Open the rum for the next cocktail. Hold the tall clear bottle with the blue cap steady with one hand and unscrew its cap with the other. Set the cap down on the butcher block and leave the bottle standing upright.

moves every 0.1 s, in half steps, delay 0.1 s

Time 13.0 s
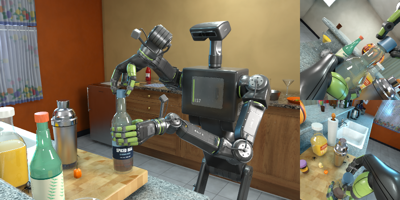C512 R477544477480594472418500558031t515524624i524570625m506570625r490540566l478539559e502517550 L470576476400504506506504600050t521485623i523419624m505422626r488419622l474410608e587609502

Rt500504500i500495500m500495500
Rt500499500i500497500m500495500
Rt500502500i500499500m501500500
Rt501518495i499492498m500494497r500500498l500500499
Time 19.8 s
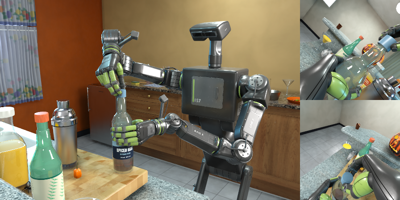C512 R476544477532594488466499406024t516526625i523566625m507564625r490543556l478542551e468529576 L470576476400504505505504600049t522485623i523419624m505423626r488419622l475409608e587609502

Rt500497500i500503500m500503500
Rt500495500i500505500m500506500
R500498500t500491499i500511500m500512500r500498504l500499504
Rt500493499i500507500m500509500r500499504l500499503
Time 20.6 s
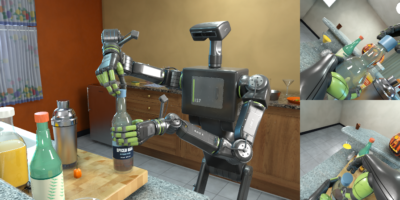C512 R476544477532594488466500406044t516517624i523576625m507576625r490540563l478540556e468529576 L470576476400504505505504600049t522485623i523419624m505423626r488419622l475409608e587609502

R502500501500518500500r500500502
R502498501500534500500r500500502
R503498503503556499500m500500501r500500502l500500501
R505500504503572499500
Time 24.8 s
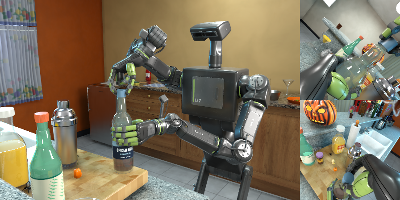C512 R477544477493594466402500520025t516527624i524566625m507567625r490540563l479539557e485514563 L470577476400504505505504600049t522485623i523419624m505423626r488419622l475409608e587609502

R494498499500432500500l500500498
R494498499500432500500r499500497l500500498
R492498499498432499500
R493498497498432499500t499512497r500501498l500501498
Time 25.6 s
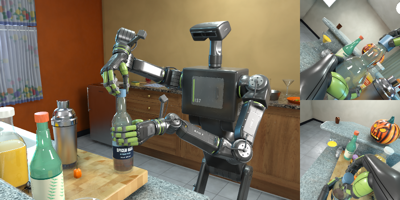C512 R476544477527594479439500421024t516527624i523566625m506566625r491541557l479541552e468525579 L470577476400504505505504600049t522485623i523419624m505423626r488419622l475409608e587609502

R495498498500462500500
R496498498500480500500t498512497r500501499
hold
hold
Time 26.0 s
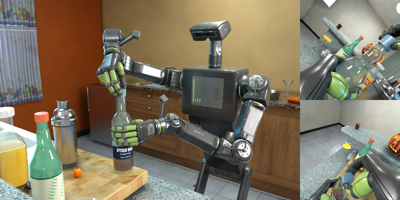C512 R476544477532594488466499406024t516527624i523566625m506566625r490542557l478541551e468529576 L470577476400504505505504600049t522485623i523419624m505423626r488419622l475409608e587609502

Rt498509498i500497499m501496499
Rt499503500i500499500m500499500
Rt500499500i500501500m500501500
Rt500497500i500503500m499503500
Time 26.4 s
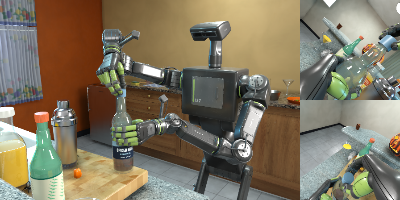C512 R476544477532594488466499406025t516526625i524566625m506566625r490542556l478541551e468529576 L470577476400504505505504600049t522485623i523419624m505423626r488419622l475409608e587609502

Rt500495500i500505500m500505500
Rt499492499i500509500m500508500r500499504l500500503
Rt499494500i500507500l500499503
Ri500504500r500498507l501498506
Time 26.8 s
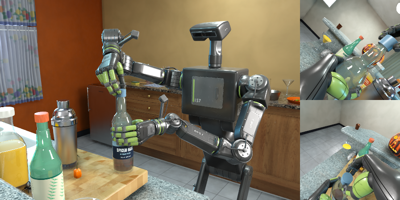C512 R476543477532594488466499406035t516521625i524572625m506571625r490542557l478541551e468529576 L470577476400504505505504600049t522485623i523419624m505423626r488419622l475409608e587610502

Rl500499503
Rt500501500r500500504
Rr500500502l500500502
Rr500500502
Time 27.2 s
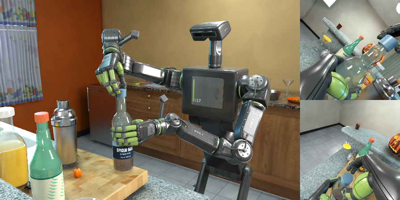C512 R476543477532594488466499406043t515517625i524576625m506575625r490540563l478540556e468529576 L470577476400504505505504600049t522485623i523419624m505423626r488419622l475409608e587610502

R501500498500502500500
R502500501500516500500r500500501l500500502
R502498501500534500500r500500501
R503498503503556499500
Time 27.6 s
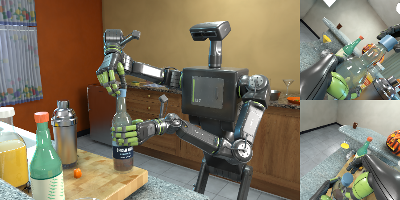C512 R476544477531594485458499409042t515518625i524576625m506575625r490540565l478540559e468529577 L470577476400504505505504600049t522485623i523419624m505423626r488419622l475409608e587610502

R505498504501572498500l501499501
R505498502500578500500
R506500501500580500500
R506500501501582498500
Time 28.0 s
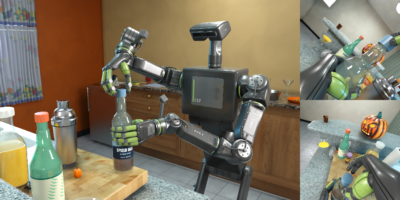C512 R476543477521594473422500438042t515518625i524576625m506575625r490540566l479539560e470522578 L470577476400504505505504600049t522485623i523419624m505423626r488419622l475409608e587610502

R507500499501580498500
R507498499501580498500
R507498499501580498500
R507500499503580499500
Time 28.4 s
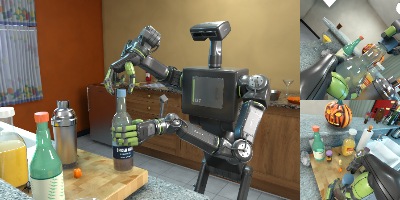C512 R476543477499594465400500502042t515518625i524576625m506575625r490540566l479539560e480515568 L470577476400504505505504600049t522485623i523419624m505423626r488419622l475409608e587610502

R507502499503578499500
R507502499500562500500
R504500500500544500500
R499500502500524500500
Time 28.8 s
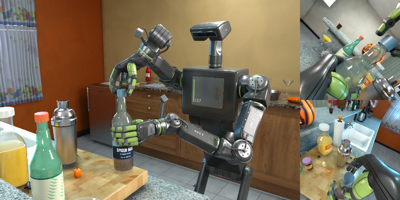C512 R477543477483594470412500548042t515518625i524576625m506575625r490540566l479539560e498516553 L470577476400504505505504600049t522485623i523419624m505423626r488419622l475409608e587610502

hold
hold
hold
Rt500505500i500495500m501495500
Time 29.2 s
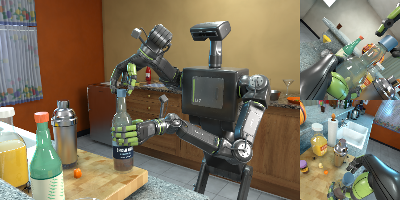C512 R477543477480594472418500558042t515518625i524576625m506575625r490540566l479539560e502517550 L470577476400504505505504600049t522485623i523419624m505423626r488419622l475409608e587610502

hold
Rt500505500i500495500m500495500
Rt500505500i500495500m500495500
Rt500505500i500495500m500495500
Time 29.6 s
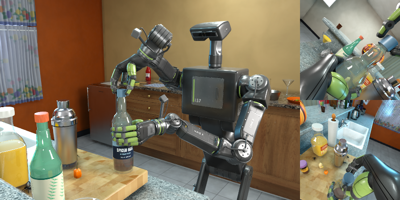C512 R477543477480594471418500557032t515523625i524570625m506570625r490540566l479539560e502517550 L470577476400504505505504600049t522485623i523419624m505423626r488419622l475409608e587610502

Rt500505500i500495500m500495500
Rt500500499i500495500m500499500
Rt500501500i500499500m500499500
Rt500506499i500498500m500497499r500500499l500500499
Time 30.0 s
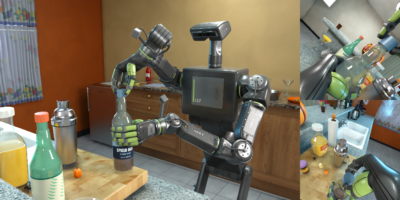C512 R477543477480594471418500557027t515525625i524566626m506567626r490540566l479539560e502517550 L470577476400504505505504600049t522485623i523419624m505423626r488419622l475409608e587610502

Rt501511498i499497499m500495498r500500497l500500498
Rl501500497
Ri499495499m500494499r500500497
Rr500500497l501501497
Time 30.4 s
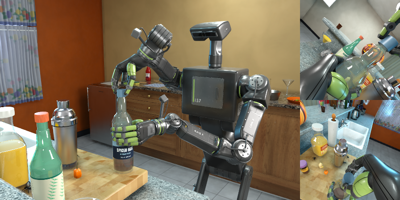C512 R477543477480594471418500557025t515527625i523566626m507567625r490540564l479539558e502517550 L470577476400504505505504600049t522485623i523419624m505423626r488419622l475409608e587610502

Rm500494498r500500497
Rr500500497l500500498
Rr500500497l500500498
hold
hold
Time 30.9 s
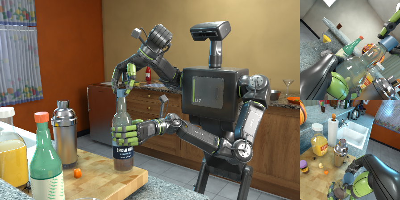C512 R477543477480594472418500557024t515526625i523565626m507566626r490540559l479539554e502517550 L470577476400504505505504600049t522485623i523419624m505423626r488419622l475409608e587610502

R498500499500498500500t500510498r500501498l500501498
R497498501500488500500
R499498502500476500500
R497498503500462500500
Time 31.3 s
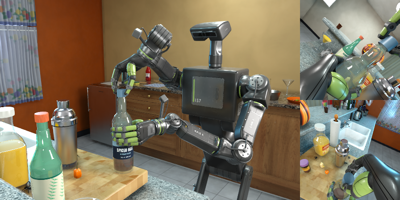C512 R477543477482594471414500552024t515526625i523565626m507566625r490541557l479540552e500516551 L470577476400504505505504600049t522485623i523419624m505423626r488419622l475409608e587610502

R495498502500450500500r499501499l500501499
R495498502500444500500
R496498500500446500500t501512497i500496498
R496498500500456500500t501513497i500495498r500502499
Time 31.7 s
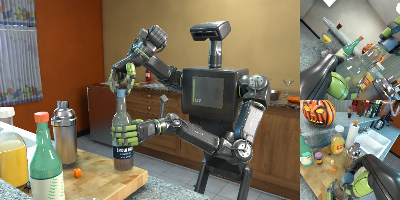C512 R476543477492594467402500522025t515526625i523565626m507566625r490541557l478541551e488514561 L470577476400504505505504600049t522485623i523419624m505423626r488419622l475409608e587610502

R497498501500468500500t501514496m499494498
R498498499498484499500
R498498499t500513497
R500496500500500500500
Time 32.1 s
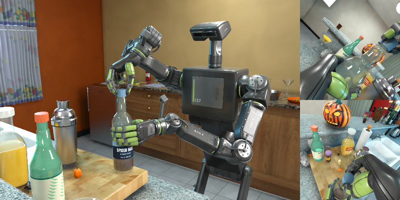C512 R476544477501594466400500497024t516526624i524565625m506566625r490543556l478541551e481515567 L470577476400504505505504600049t522485623i523419624m505423626r488419622l475409608e587610502

hold
Rt500510498i499496499m500496499
R499498502t500503500i500499500m500499500
Rt500499500i500501500m500501500
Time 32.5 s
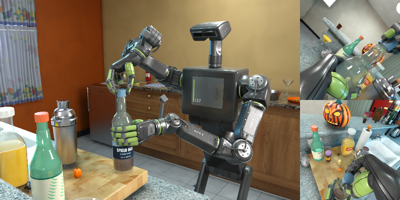C512 R476543477501594466400500497024t515526625i524565625m506566625r490543556l478541551e481515568 L470577476400504505505504600049t522485623i523419624m505423626r488419622l475409608e587610502

Rt500497500i500503500m500503500
Rt500495500i500505500m500505500
Rt500492499i500509500m500509500r500498503l500500503
Rt500494499r500497504l500499503
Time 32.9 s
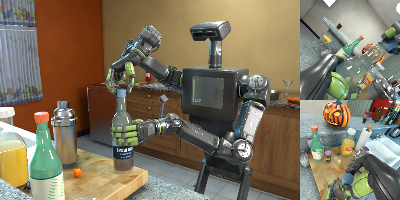C512 R476543477501594466400500497033t515522625i524569625m506570626r490543556l478541551e481515568 L470577477400504505505504600049t522485623i523419624m505423626r488419622l475409608e587610502

Rt500497500r500498507l501498506
Rr500500504l500499504
Rt500501500r500500503l500500503
Rm501500500r500500502l500500502
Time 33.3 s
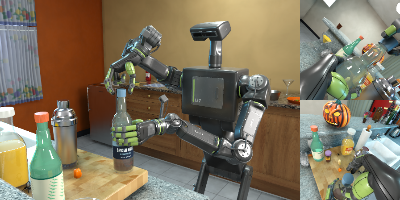C512 R476543477501594466400500497043t515517625i524575625m506576626r490541562l478540556e481515568 L470577477400504505505504600049t522485623i523419624m505423626r488419622l475409608e587610502

Rr500500502
R501498498502498501500r500500502
R500498496514492502500r500500502l501500501
R500498496527484503500
R501498494533482504500
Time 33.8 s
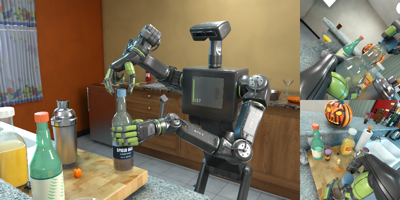C512 R476543477502596473400500493042t515518624i524575625m507576626r490541565l479540559e483514566 L470577477400504505505504600049t522485623i523419624m505423626r488419622l475409608e587610502

R501498494531484503500l500499501
R502500496519490502500
hold
hold
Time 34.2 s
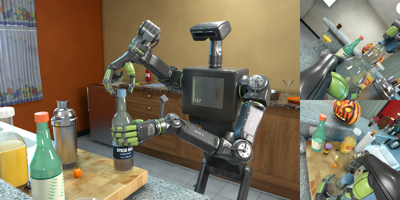C512 R476543477502600491401500483042t515518624i524575625m507576626r490541566l479539560e489514560 L470577476400504505505504600049t522485623i523419624m505423626r488419622l475409608e587610502

R500498500
hold
Rt500505500i500495500m500494500
hold
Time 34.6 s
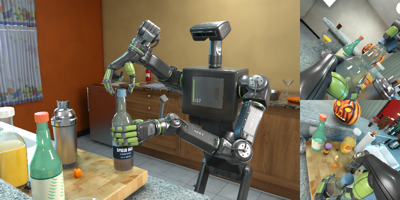C512 R476543477502600491401500483042t515518624i524575625m507576626r490541566l479539560e490514560 L470577477400504505505504600049t522485623i523419624m505423626r488419622l475409608e587610502

R502500501i500495500m500494500
Rt499504500i500495500m500494500
Rt499504500i500495500m500494500
Ri500495500m500494500
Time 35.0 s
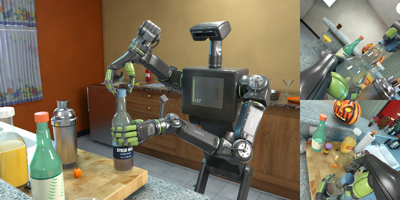C512 R476543477502600491401500483029t515524624i524568625m507568626r490541566l479539560e490514560 L470577477400504505505504600049t522485623i523419624m505423626r488419622l475409608e587610502

Rt500499500i500495500m500499499
Rt500501500i499499500m500498499
Rt501506499i499498500m499496499l500500499
Rt501511498i499497499m499494499r500500497l501500498
R502500501500496500500t501510498l501500497
R500500500499486502500i500495499m500494498r500500497
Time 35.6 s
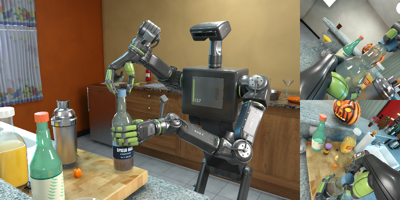C512 R476543477502600491402500483025t515526624i524565626m506566626r490541564l479539558e489514560 L470577477400504505505504600049t522485623i523419624m505423626r488419622l475409608e587610502

R500498500499472502500t500508498r500500497l501501497
R498498499500456500500r500500497
R498498499500444500500l500500498
R498498499500450500500t499509498r500500497l500500498
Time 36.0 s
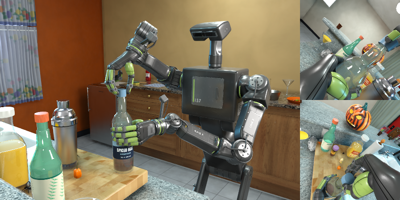C512 R476543477503600492407500463025t516525624i524565626m506565626r490541561l479539555e485515564 L470577477400504505505504600049t522485623i523419624m505423626r488419622l475409608e587610502

R500498500500464500500
R500498500500482500500
Rr500501498l500501498
hold
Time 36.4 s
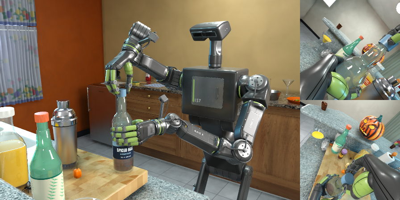C512 R476543477505600493421500438025t516525624i524565626m506565626r490540559l479539553e479516569 L470577477400504505505504600049t522485623i523419624m505423626r488419622l475409608e587610502

hold
R500498500500486500500t498508499i499497499r499501499l500501499
R500498500500472500500t498507499m500496499l500501500
R500498500500468500500r500501501
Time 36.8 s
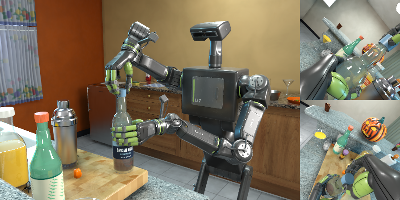C512 R476543477506600494426500433025t515525625i524565626m506565626r490542557l478541552e478517569 L470577477400504505505504600049t522485623i523419624m505423626r488419622l475409608e587610502

R500498500500468500500i499497499l500500501
R498498499498468499500t498506498l501500502
R498498499498470499500r500500501
R500500500500470500500
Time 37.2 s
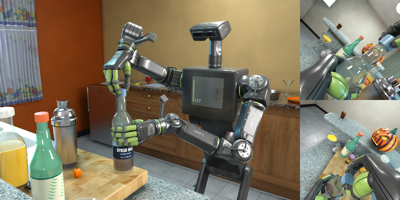C512 R477543476507600495444500417025t515525625i524565626m506565626r490542558l479541553e475519572 L470577477400504505505504600049t522485623i523419624m505423626r488419622l475409608e587610502

R500498500499468502500i500498499
R498498499499468502500
R500500500500468500500
R500500500500468500500
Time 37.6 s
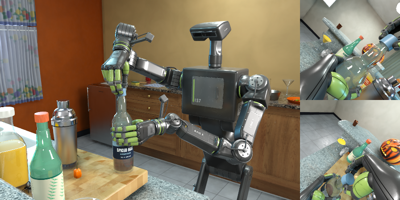C512 R477543477507600497466500406025t514525624i524565625m506565626r490542559l479541553e473522572 L470577477400504505505504600049t522485623i523419624m505423626r488419622l475409608e587610502

R498498499500472500500
R498498499500482500500
R500496500t499508499i499497500
R500492500
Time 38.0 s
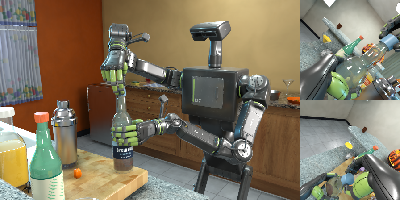C512 R476543476508600498483500402025t514525624i524565625m506565626r490542559l479541553e473525572 L470577477400504505505504600049t522485623i523419624m505423626r488419622l475409608e587610502

R500490500t500508499l500500499
R499486502m500495498
R499482502
R500480500
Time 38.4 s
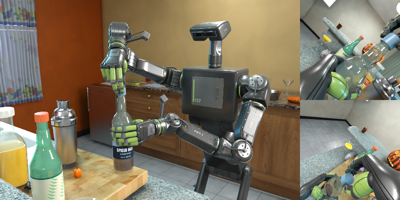C512 R476541477508600498483499402025t514525625i524565626m506565626r490542559l479541553e473524571 L470577477400504505505504600049t522485623i523419624m505423626r488419622l475409608e587610502

R501482498
R503480499 L502534496
R502482501
R502488501
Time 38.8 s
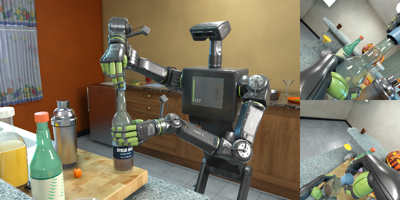C512 R476537477508600498483500402025t514525625i524565626m506565626r490542559l479541553e475522570 L470577477400504505505504600049t522485623i523419624m505423626r488419622l475409608e587610502

hold
hold
hold
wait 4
R485492513500502500500 L502520496t498478496i498512499m500507498r500503500l499503501
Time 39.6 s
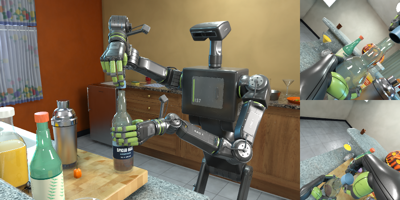C512 R476536477508600498483500402025t514525625i524565626m506565626r490542559l479541553e476521570 L470577477400504505505504600049t522485623i523419624m505423626r488419622l475409608e587610502

R463486530500506500500 L502510496t500499500i500501500m500501500r500501500l500500501
R439492550500508500500 L502508496t500502500i500498500m500498500r500498500l500499500
R424508563500510500500 L503508499t500503500i500496500m500496500r500495500l501499500
R430540561500510500500 Lt497507501i500489501m500486499r500490500l499494497
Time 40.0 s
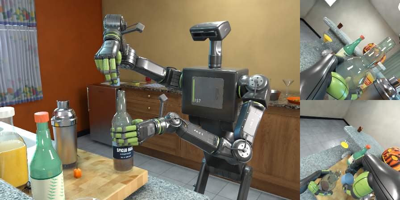C512 R469534482508600498479500402025t514525625i524565626m506565626r490542559l479541553e472521575 L470577476400506505505502600054t524489623i523418624m505422627r488419622l475407608e586609502

R446570548500510500500e455540559 Lt493520501i499479501m500476499r500483500l497486493
R471594527500508500500e463546549 Lt491521499i498485501m499477499r499482500l496486493
R491606511500506500500 Lm499486499
R501610503 Lt497504499i499498499m499496499l499498499
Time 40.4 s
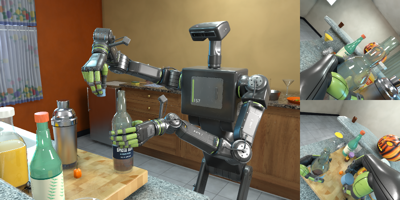C512 R456549493508600497472499404025t514525625i524565626m506565626r490542559l479541553e462529589 L470578476400506505505501600093t518507624i522398626m505400626r488402622l473396602e587610503

R502610501502502501500 Lt500499501l500503502
R502610501 Li499495499l500504503
R502608501500502500500 Li499495498
R502610501
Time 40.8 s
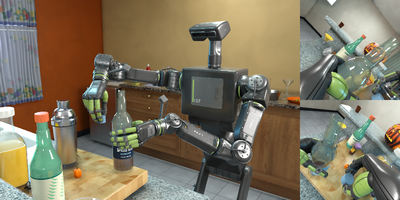C512 R456574493508600498470500404025t514525625i524565626m506565626r490542559l479541553e458540594 L470578476400505505505500600096t515511623i521399626m504396625r488396622l472396602e587610503

R503608499 Li500499500
R504592500 Li501501501
R504576502
R502558501e500518500
